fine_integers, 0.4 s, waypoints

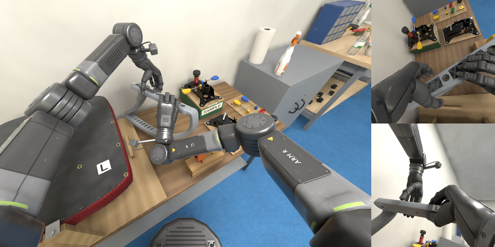R 537 90 342, 98 8 -16, 17 -19 97, 16, tips 16 27 125, 22 57 125, 4 58 125, -12 58 122, -28 58 110. L 598 150 336, -37 17 -91, -72 57 40, 74, tips 15 -2 124, 21 -91 125, 4 -92 125, -12 -93 122, -28 -94 108. Base. Head 0 48. Camera 75 2 717, 66 0 -75, 0 -100 0
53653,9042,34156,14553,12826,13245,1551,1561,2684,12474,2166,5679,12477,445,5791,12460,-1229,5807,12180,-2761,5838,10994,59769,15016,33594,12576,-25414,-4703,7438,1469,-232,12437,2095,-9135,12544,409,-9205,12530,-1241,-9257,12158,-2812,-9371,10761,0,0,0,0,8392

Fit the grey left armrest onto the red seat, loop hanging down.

53571,9133,34316,14568,12670,13449,26,2223,6235,10984,2066,4779,12177,401,5394,12240,-1187,5516,12072,-2998,5454,10876,59754,15015,33557,12573,-25418,-4704,6629,1469,-732,12437,2095,-8635,12544,409,-8705,12530,-1241,-8757,12158,-2712,-8971,10861,-21,23,1,38,8368
